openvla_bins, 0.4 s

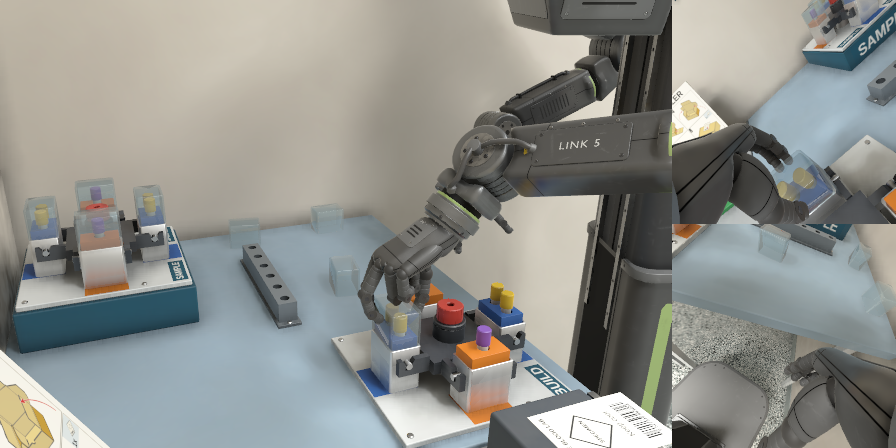R 273 27 1171, 39 92 12, -92 37 14, 81, tips 13 -10 103, 18 89 104, 3 90 105, -11 90 102, -24 88 86. L 70 100 742, -5 93 36, 94 -8 33, 39, tips 12 -11 105, 20 -63 106, 5 -63 105, -9 -36 47, -18 -35 43. Base. Camera 1287, 0 -93 -36

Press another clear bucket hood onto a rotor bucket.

128 128 128 128 128 128 255 128 128 128 128 128 128 128 128 128 128 128 128 128 128 128 113 88 141 127 159 138 180 128 133 128 128 120 128 128 121 128 128 129 132 128 129 131 128 128 128
